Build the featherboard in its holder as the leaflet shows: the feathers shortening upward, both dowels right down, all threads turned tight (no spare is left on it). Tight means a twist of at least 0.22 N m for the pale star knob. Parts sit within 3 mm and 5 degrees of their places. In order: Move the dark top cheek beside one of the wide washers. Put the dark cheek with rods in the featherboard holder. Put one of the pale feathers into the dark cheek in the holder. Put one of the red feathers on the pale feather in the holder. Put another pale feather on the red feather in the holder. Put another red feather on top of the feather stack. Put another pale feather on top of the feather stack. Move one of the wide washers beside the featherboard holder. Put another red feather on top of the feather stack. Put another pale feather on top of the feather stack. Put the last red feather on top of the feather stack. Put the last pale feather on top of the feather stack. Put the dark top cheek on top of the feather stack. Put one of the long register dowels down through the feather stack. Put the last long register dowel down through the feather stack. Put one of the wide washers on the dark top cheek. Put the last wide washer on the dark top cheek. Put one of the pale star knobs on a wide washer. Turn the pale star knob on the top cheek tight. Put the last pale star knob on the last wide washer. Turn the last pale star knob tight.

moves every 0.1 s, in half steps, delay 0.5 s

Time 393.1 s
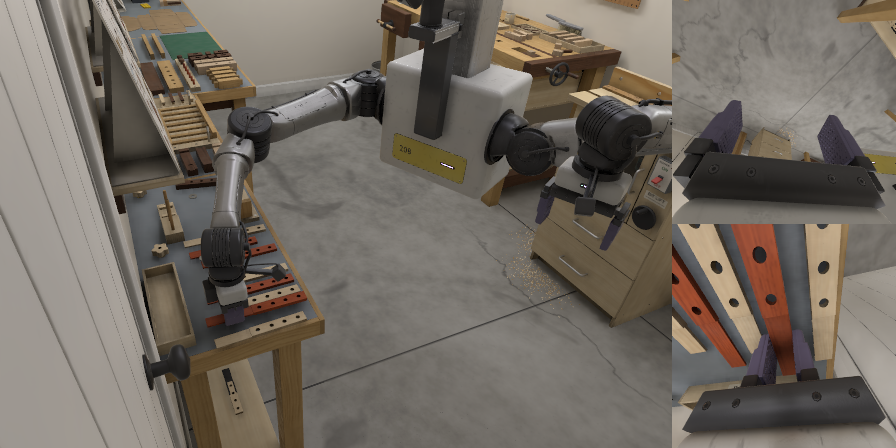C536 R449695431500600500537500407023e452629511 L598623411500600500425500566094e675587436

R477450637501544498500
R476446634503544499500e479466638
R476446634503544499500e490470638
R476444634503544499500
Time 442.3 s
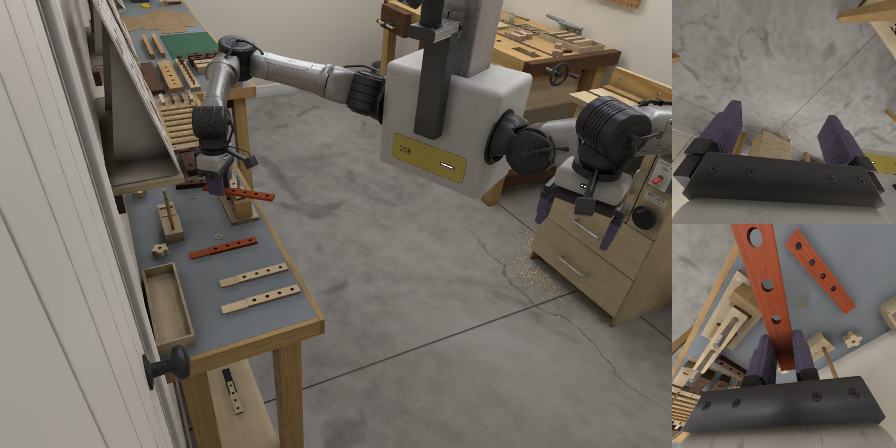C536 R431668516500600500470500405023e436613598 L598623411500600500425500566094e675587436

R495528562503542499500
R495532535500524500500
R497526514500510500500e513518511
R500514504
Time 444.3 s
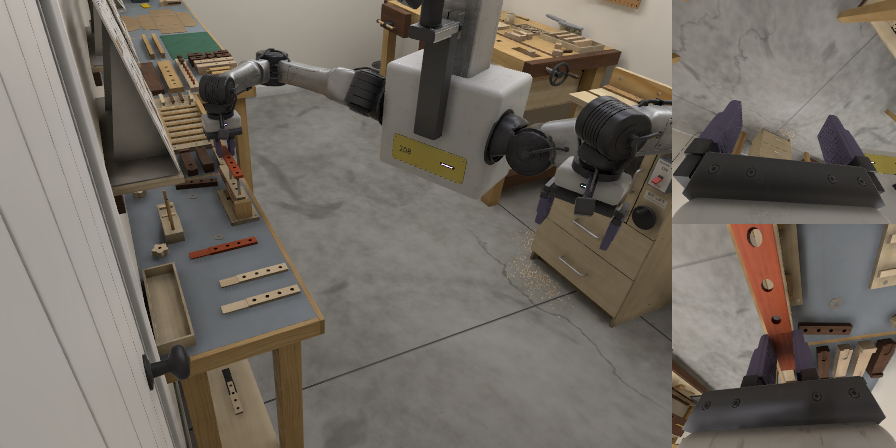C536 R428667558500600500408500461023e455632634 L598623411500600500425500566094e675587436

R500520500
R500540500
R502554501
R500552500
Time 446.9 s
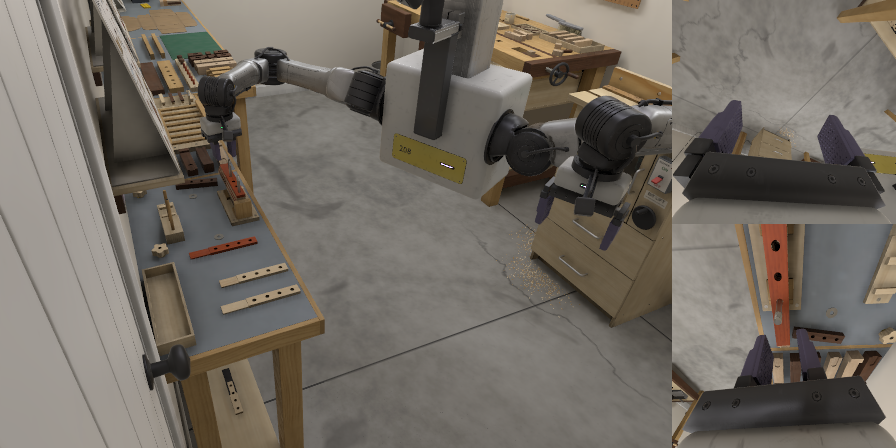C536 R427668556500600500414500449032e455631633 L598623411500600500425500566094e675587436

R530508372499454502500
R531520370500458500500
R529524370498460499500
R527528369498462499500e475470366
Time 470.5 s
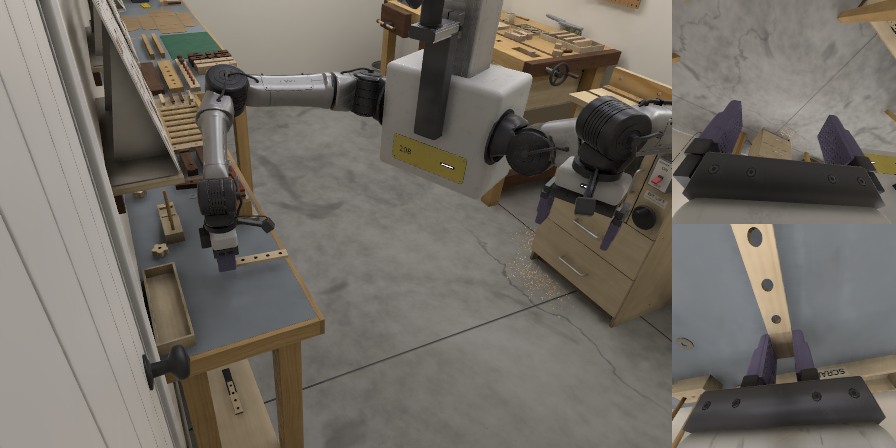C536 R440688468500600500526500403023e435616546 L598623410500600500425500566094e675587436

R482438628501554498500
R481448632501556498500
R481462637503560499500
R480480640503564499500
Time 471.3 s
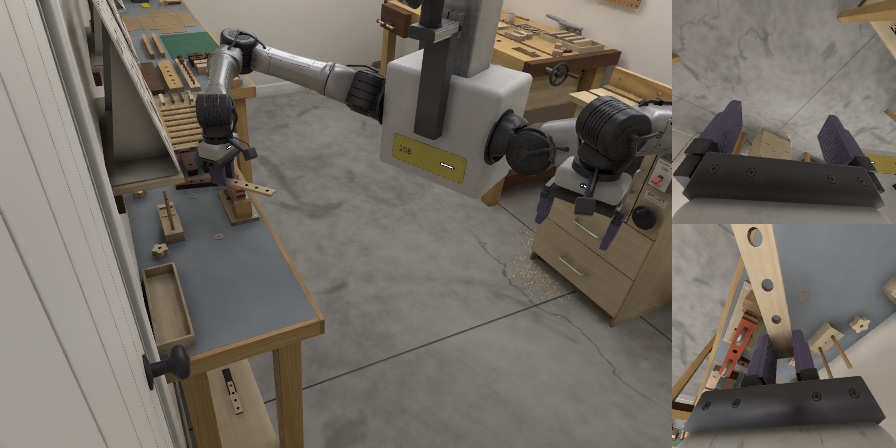C536 R433662518500600499453499412023e437609600 L598623411500600500425500566094e675587436

R491528550502528501500
R494522526502514501500
R498512510
R499504504
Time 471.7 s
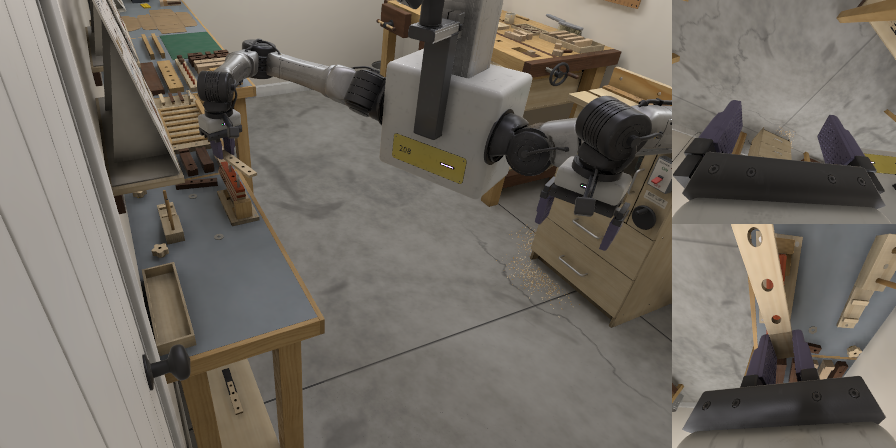C536 R430660546500600499419499441023e448624625 L598623411500600500425500566094e675587436

hold
hold
hold
hold
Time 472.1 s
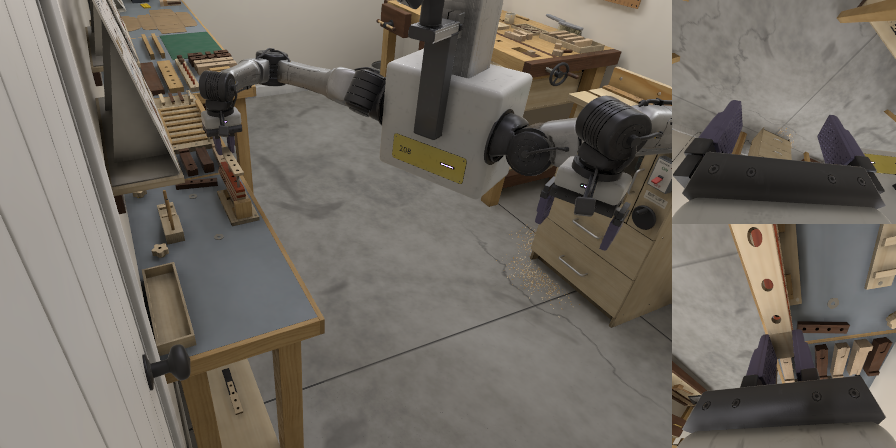C536 R428665557500600500408500460023e455632634 L598623411500600500425500566094e675587436

hold
R501504498
R501508498
R500512500
R500510500
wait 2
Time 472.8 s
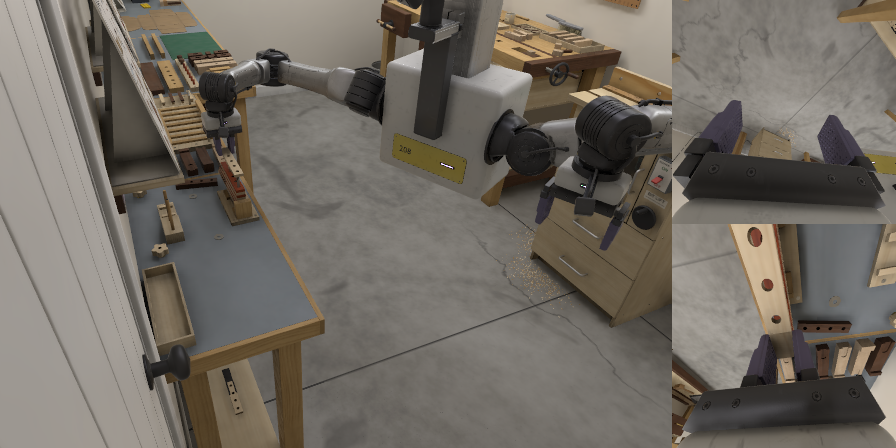C536 R428666558500600500408500460023e455632634 L598623411500600500425500566094e675587436

hold
R500518500
R500536500
R500540500
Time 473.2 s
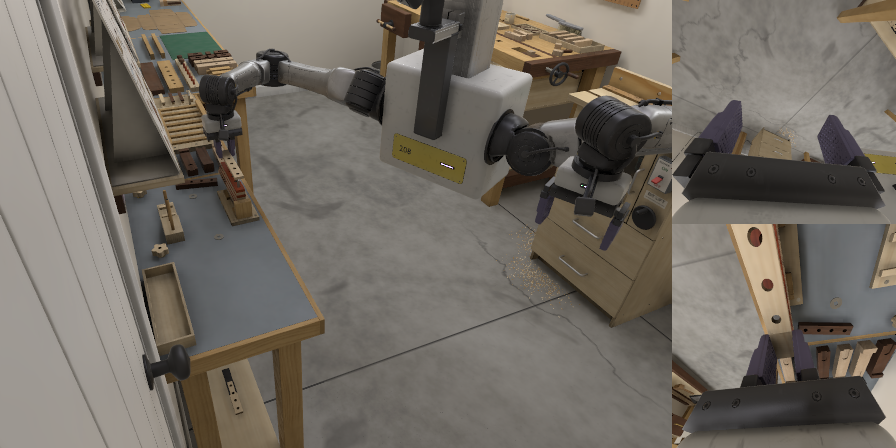C536 R428668558500600500408500460023e456633634 L598623411500600500425500566094e675587436

R500528500
R500516500
hold
hold
hold
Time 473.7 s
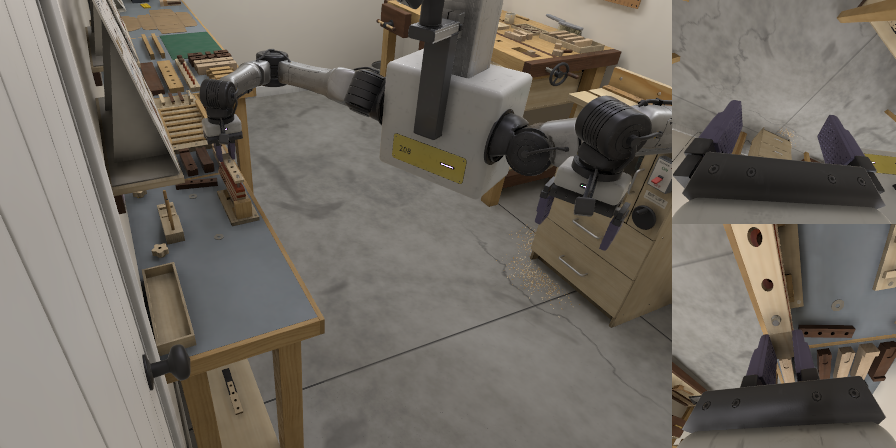C536 R428672558500600500408500460023e456633634 L598623411500600500425500566094e675587436

R500500500500502500513
hold
R500500500500500500500
hold
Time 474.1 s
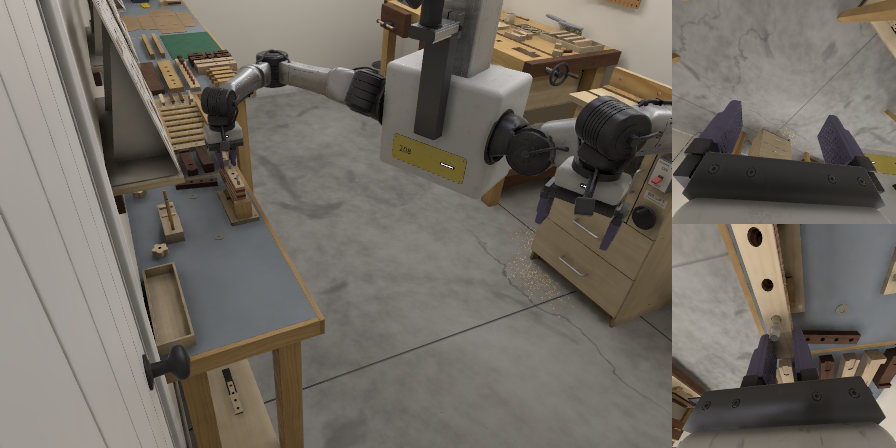C536 R428676558500600500408500460023e456633634 L598623411500600500425500566094e675587436

hold
hold
R499488502
R497470501500496500500
R496460500500488500500
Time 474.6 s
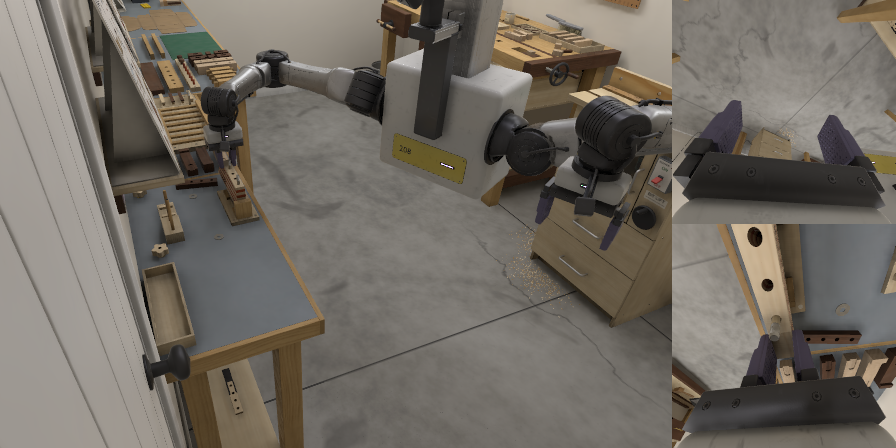C536 R428676558500600500408500461023e456633634 L598623411500600500425500566094e675587436

R491466501500476500500
R483478504500460500500
R476486508500446500500
R463496512500434500500
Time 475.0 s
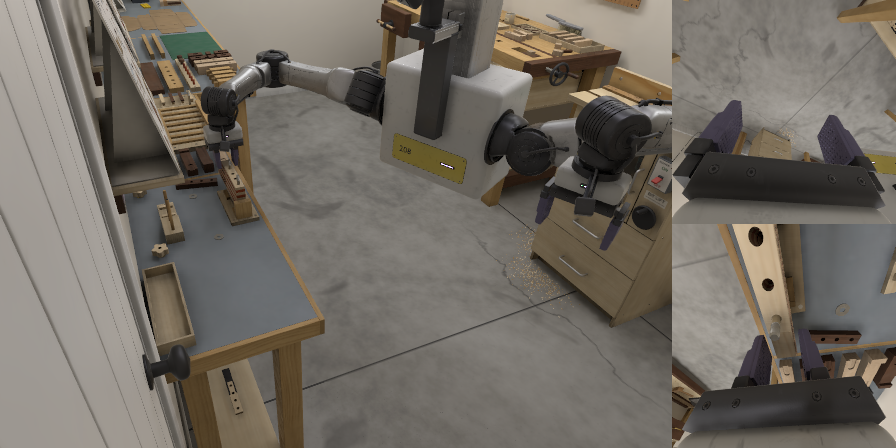C536 R428675558500600500408500461036e456633634 L598623411500600500425500566094e675587436

R451506515500426500500
R443518519500420500500
R438528521502418501500
R438534521499420502500
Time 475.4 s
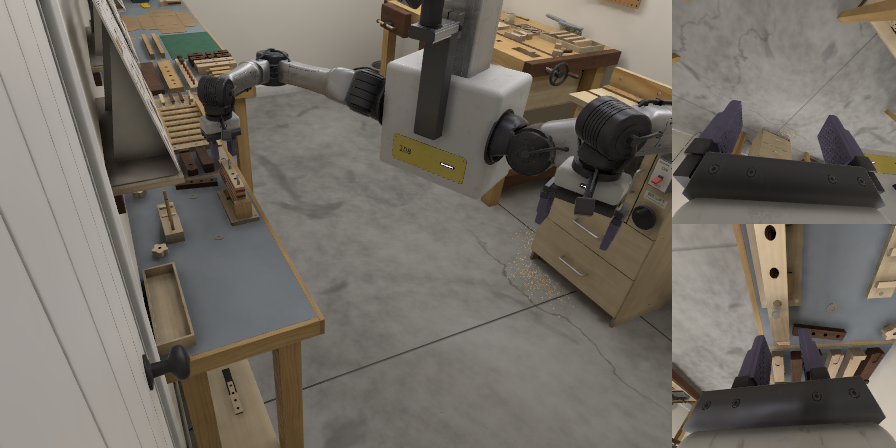C536 R426668558500600500416500446036e456632634 L598623411500600500425500566094e675587436

R443536519499426502500
R455538517499436502500
R465538512502448501500
R477536508500464500500
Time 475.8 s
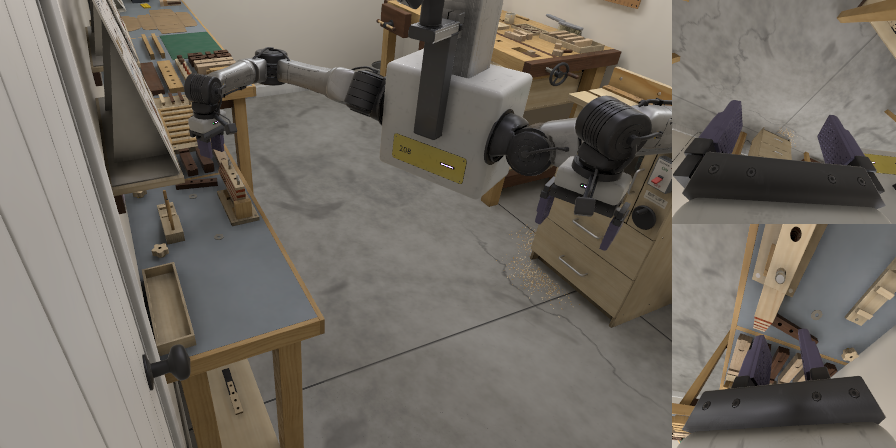C536 R417669561501600500453500412036e455631633 L598623411500600500425500566094e675587436

R488536504500480500500
R495528502499492502500
hold
hold
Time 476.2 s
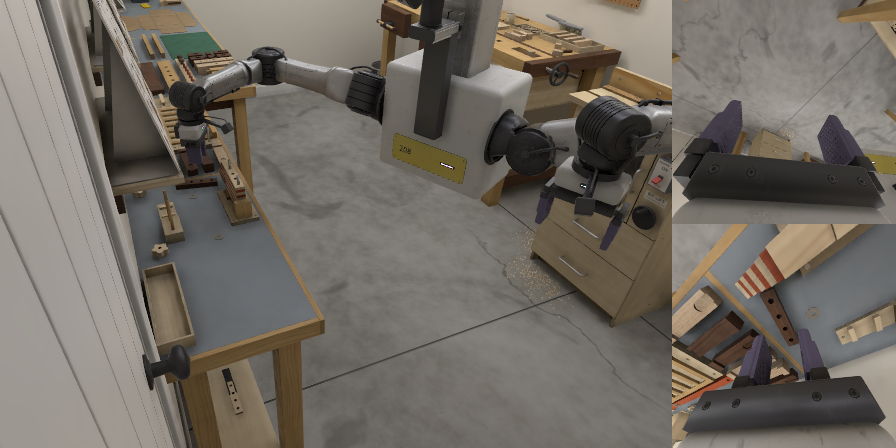C536 R405676565500600500503500400036e453630631 L598623411500600500425500566094e675587436

R500500500500500500500
hold
hold
hold
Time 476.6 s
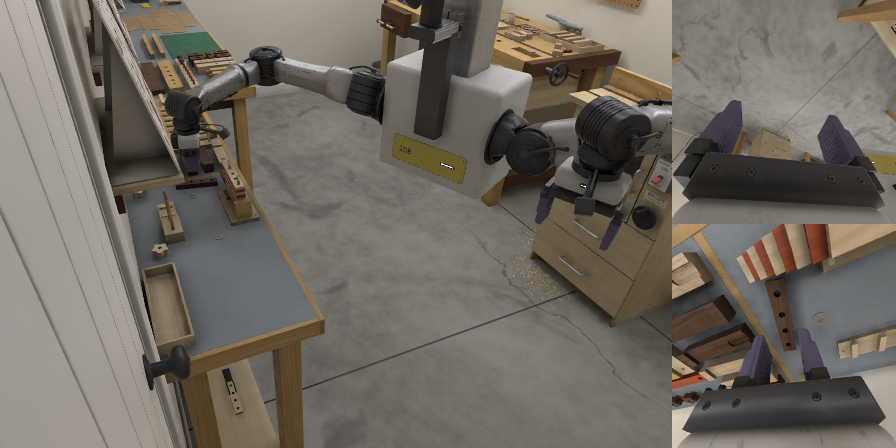C536 R402683566501600500520500402036e452630630 L598623411500600500425500566094e675587436

hold
R500536500
R502570501
R504576501
R502556501
R497530501
hold
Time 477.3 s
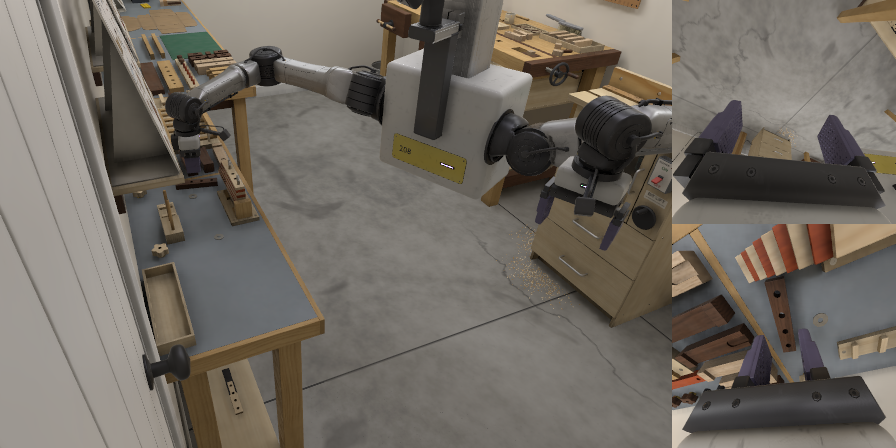C536 R402684566500600500521500402036e452630630 L598623411500600500425500566094e675587436

R500500500
hold
R500500500500500500464
R500500500
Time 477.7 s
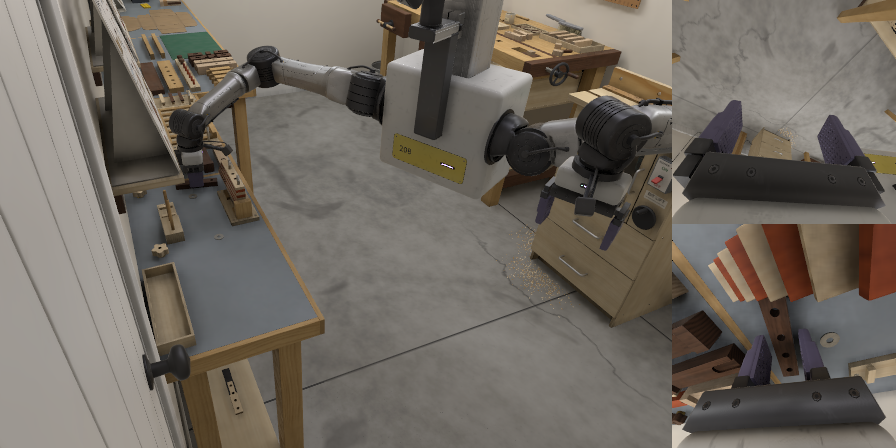C536 R402697566500600500521500402036e451630629 L598623411500600500425500566094e675587436

hold
hold
hold
hold
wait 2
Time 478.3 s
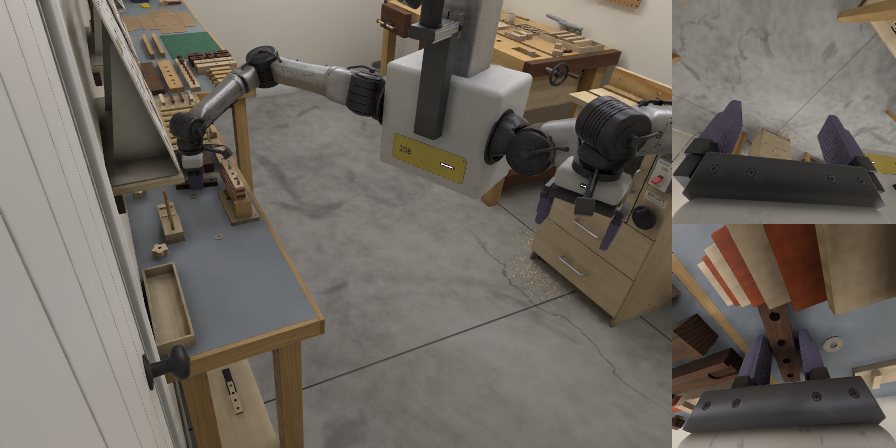C536 R402698566500600500521500402036e451630628 L598623411500600500425500566094e675587436

R500496500
R498482495500496500500
R495466485500490500500
R490454464500474500500
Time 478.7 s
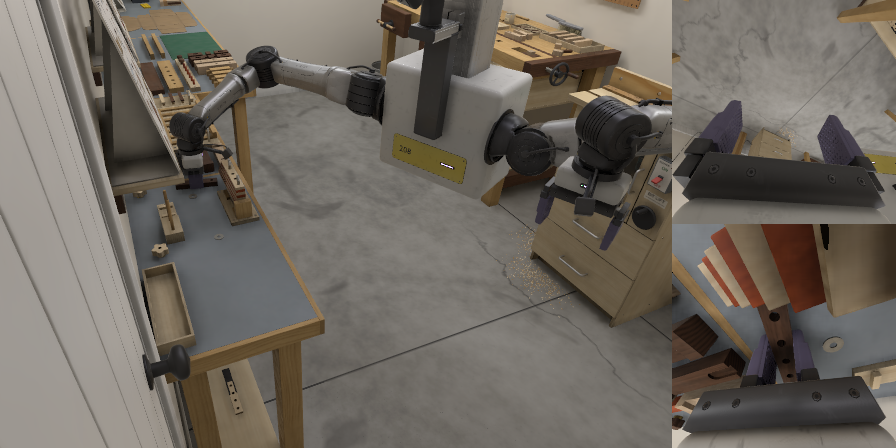C536 R402698566500600500521500402023e451630628 L598623411500600500425500566094e675587436

R487450444500456500500
R491444430500440500500
R501440432500432500500
R518436447500430500500e486478475
R539436466500428500500e500482494
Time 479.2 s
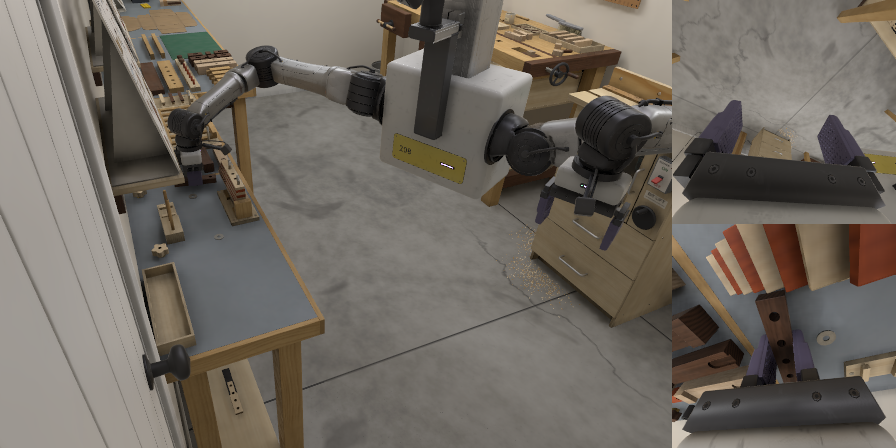C536 R402694565500600500526500403023e450629628 L598623411500600500425500566094e675587436

R563434477500422500500
R583432481501416498500
R595434477501412498500
R594442472501412498500
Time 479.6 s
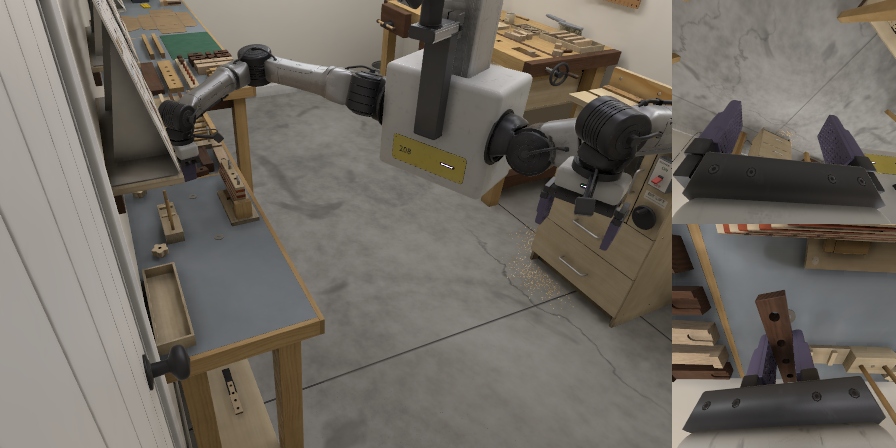C536 R401682551500600500564500423023e445626620 L598623411500600500425500566094e675587436

R585456473501418498500
R577472474501428498500
R560492478500444500500
R543510484500460500500
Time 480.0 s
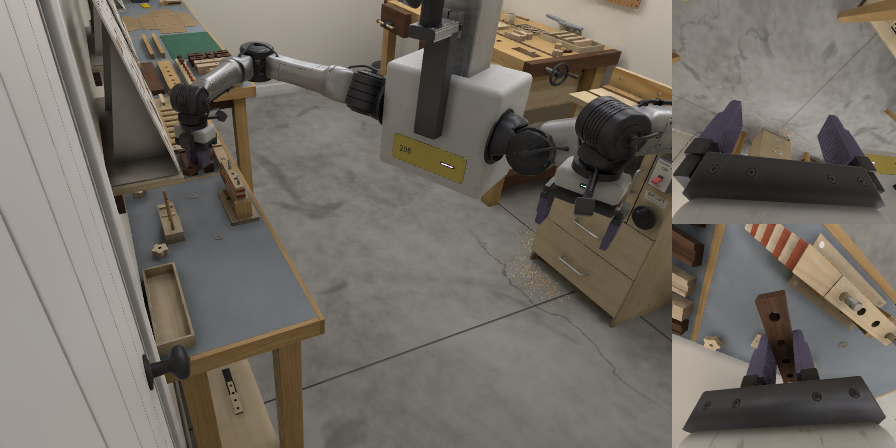C536 R414668546499600500595501469023e446624621 L598623411500600500425500566094e675587436

R525526490499476497500
R512534496499488497500
R503524499
hold
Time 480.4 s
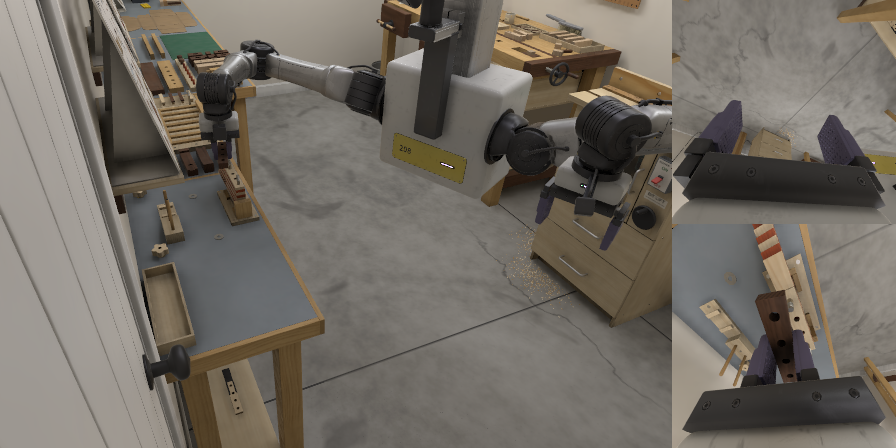C536 R430660541499600500598500519023e446622621 L598623411500600500425500566094e675587436

hold
R500500500
hold
hold
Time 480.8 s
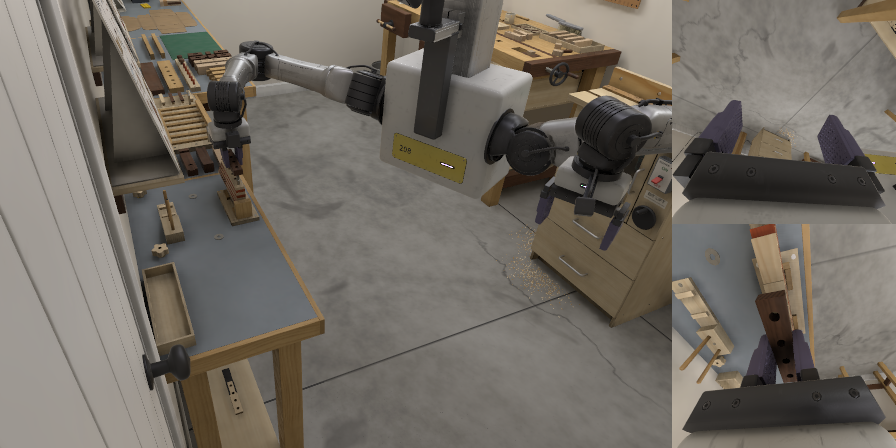C536 R436665539500600500592500539023e445623620 L598623411500600500425500566094e675587436

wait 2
R500502500500498500500
R500504500
R500508500
R500510500
R500510500
hold
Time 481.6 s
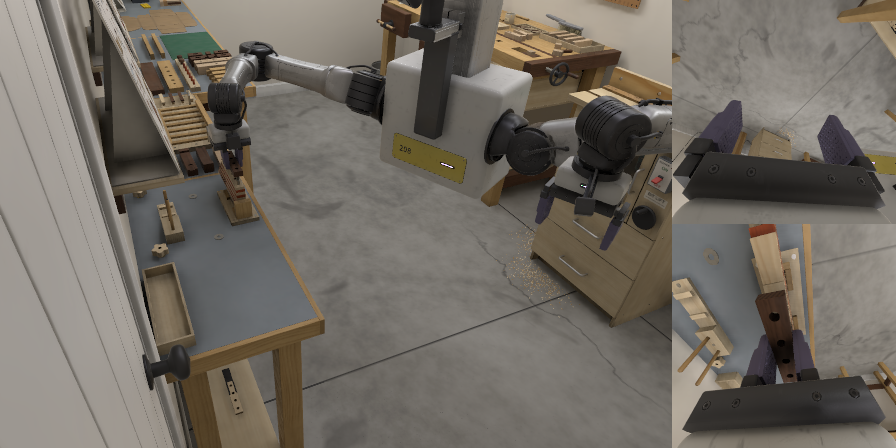C536 R436666539500600500592500539023e445623620 L598623411500600500425500566094e675587436

hold
hold
R500514500
R500526500
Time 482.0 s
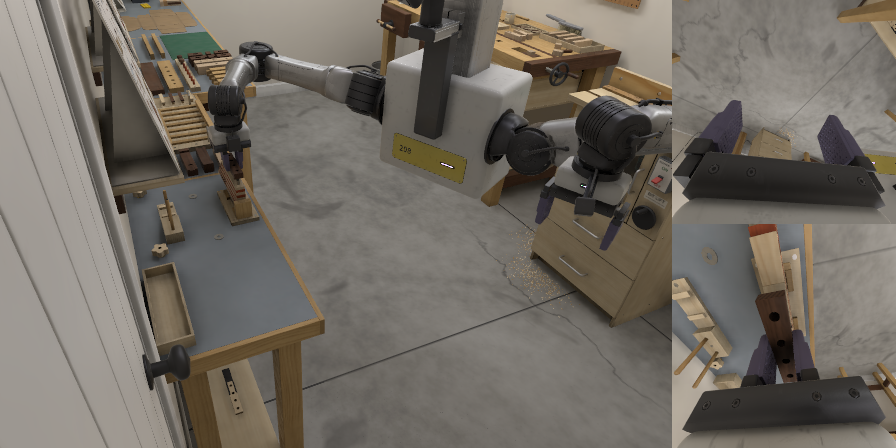C536 R436667539500600500592500539023e445623620 L598623411500600500425500566094e675587436

R500528500
R500520500
R500510500
R500504500
hold
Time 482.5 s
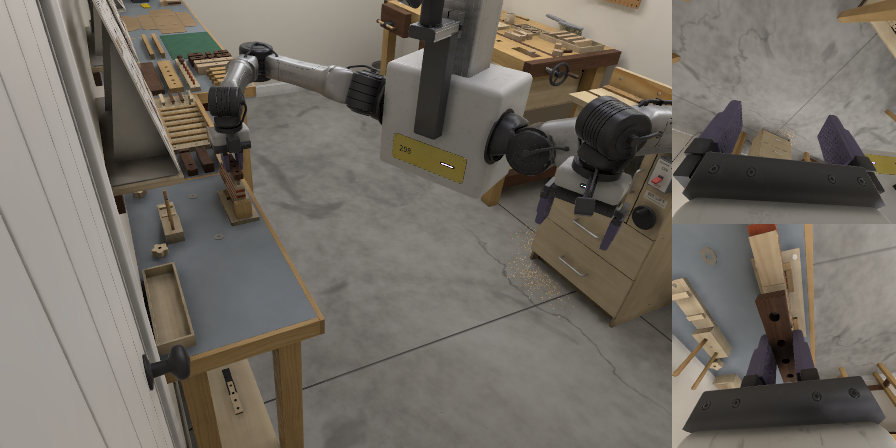C536 R436669539500600500592500539023e445623620 L598623411500600500425500566094e675587436

hold
R500500500500500500510
R500500500500500500509
hold
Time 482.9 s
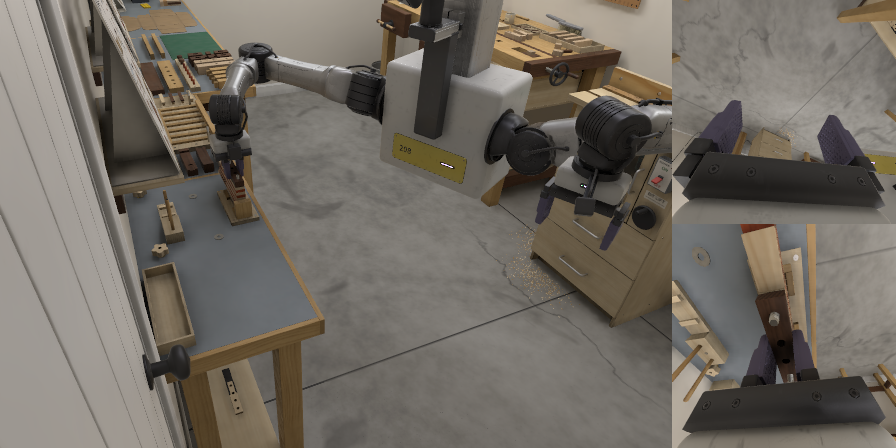C536 R436673539500600500592500539023e445624620 L598623411500600500425500566094e675587436

hold
R500496500
R500476500
R498454499502496501500
R495450496502486501500
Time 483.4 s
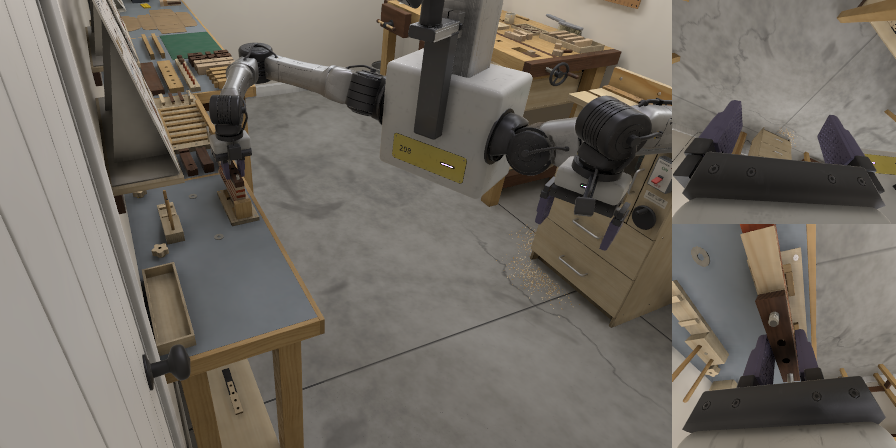C536 R436673539500600500592500539032e445624620 L598623411500600500425500566094e675587436

R488458491504472501500e493480484
R482470486506456502500e489476479
R476474480507440505500e486476471
R467484474508428507500e483480466
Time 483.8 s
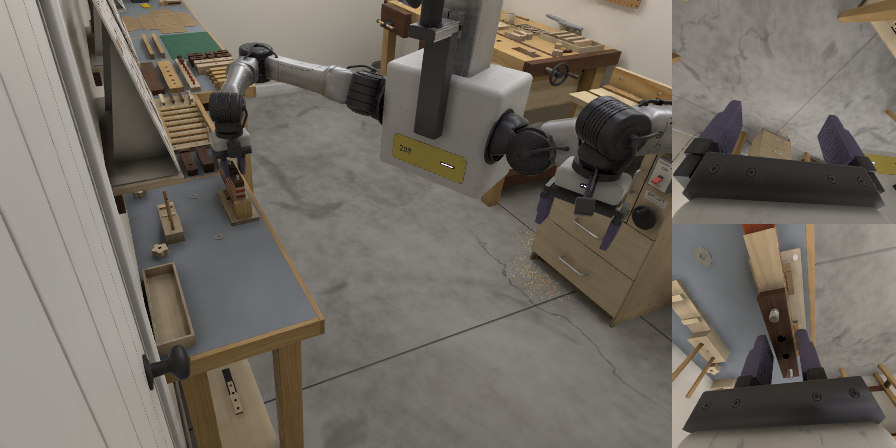C536 R436670539500600500592500539032e445624620 L598623411500600500425500566094e675587436

R459494467507418509500e483480466
R451506460505414510500e483484461
R446514456505414510500e483490461
R445518455502414511500e486492465
